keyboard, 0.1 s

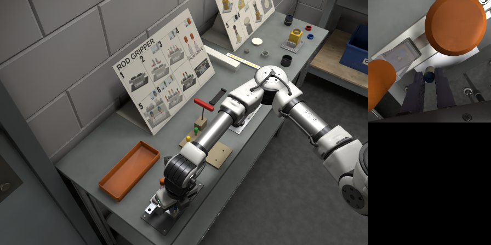R -27 918 403, -8 100 3, 84 5 53, 17. Base. Camera 1854, 0 78 62, 100 0 0

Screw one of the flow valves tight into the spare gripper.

> z10
